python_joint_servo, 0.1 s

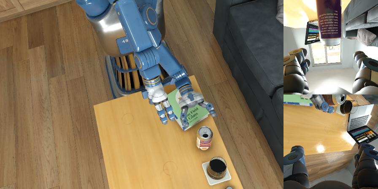R joints -40 64 -36 79 5 23 5, 642 2 316, 48 -2 -88, 86 24 46, 115, tips 0 -72 115, 15 70 117, -15 70 117. L joints -26 97 -45 88 24 -62 -67, 665 155 172, 98 8 -18, -8 100 0, 101, tips 0 63 116, 15 -61 117, -15 -61 117. Torso joints 16. Camera 1119 -45 1280, -50 0 -87, 25 96 -15
right.servo_j([-0.701, 1.120, -0.632, 1.381, 0.080, 0.408, 0.088])
right.gripper.move(0.115)
right.move_thumb(0.000, -0.072, 0.115)
right.move_index(0.015, 0.070, 0.117)
right.move_middle(-0.015, 0.070, 0.117)
left.servo_j([-0.456, 1.690, -0.791, 1.528, 0.417, -1.091, -1.161])
left.gripper.move(0.101)
left.move_thumb(0.000, 0.063, 0.116)
left.move_index(0.015, -0.061, 0.117)
left.move_middle(-0.015, -0.061, 0.117)
torso.move(0.016)

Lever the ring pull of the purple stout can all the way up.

right.servo_j([-0.702, 1.120, -0.633, 1.382, 0.079, 0.407, 0.088])
left.servo_j([-0.477, 1.670, -0.786, 1.586, 0.409, -1.111, -1.146])
left.gripper.move(0.102)
left.move_thumb(0.000, 0.064, 0.116)
